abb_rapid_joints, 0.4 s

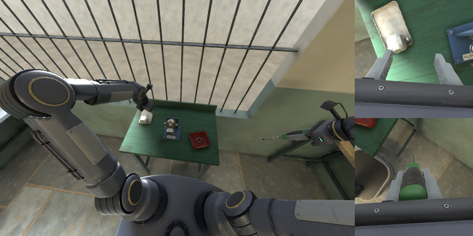R joints 41 0 1 97 11 68 -87, 367 -433 1093, 32 28 -90, 65 -76 0, 29. L joints 10 23 9 105 -41 39 1, 511 273 978, 32 5 -94, -35 -92 -17, 70. Torso joints 528. Base. Head 9 52. Camera 46 11 1534, 61 10 -79, 15 -99 0
T_ROB_R: MoveAbsJ [41.3,-0.3,0.7,96.5,10.8,67.8,-86.9], vmax, fine, tool0;
T_ROB_R: g_MoveTo 28.8;
T_ROB_L: MoveAbsJ [9.8,22.6,8.7,104.6,-41.1,38.9,1.1], vmax, fine, tool0;
T_ROB_L: g_MoveTo 69.5;
Set_torso [527.6];
Set_base [0.0,0.0,0.0];
Set_head [8.9,52.0];

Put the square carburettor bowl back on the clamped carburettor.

T_ROB_R: MoveAbsJ [41.3,-0.4,0.7,96.5,10.8,67.8,-86.9], vmax, fine, tool0;
T_ROB_R: g_MoveTo 18.9;
T_ROB_L: MoveAbsJ [16.7,34.4,2.2,96.8,-35.5,30.1,11.4], vmax, fine, tool0;
Set_base [-0.2,-0.1,0.0];
